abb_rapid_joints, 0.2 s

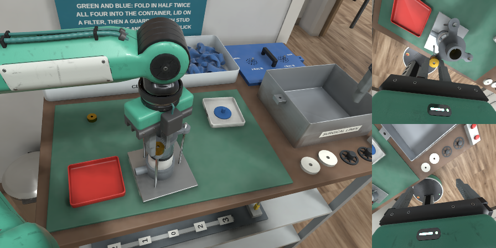R joints 107 44 -87 100 -75 103 -122, 570 -221 259, 0 0 -100, 0 -100 0, 110. L joints 102 61 -86 133 105 -96 -61, 406 240 178, 0 -2 -100, 72 -70 1, 23. Torso joints 583. Base. Camera 77 190 591, 70 1 -72, 13 -98 12
T_ROB_R: MoveAbsJ [107.4,44.1,-87.0,99.6,-74.9,102.6,-122.4], vmax, fine, tool0;
T_ROB_R: g_MoveTo 110.0;
T_ROB_L: MoveAbsJ [102.4,60.6,-86.0,132.7,104.9,-95.9,-60.9], vmax, fine, tool0;
T_ROB_L: g_MoveTo 23.1;
Set_torso [582.7];
Set_base [0.0,0.0,0.0];

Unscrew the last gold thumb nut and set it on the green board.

T_ROB_L: MoveAbsJ [103.1,60.6,-86.7,132.6,105.0,-95.8,-32.6], vmax, fine, tool0;
T_ROB_L: g_MoveTo 13.1;
Set_base [0.0,0.2,0.0];
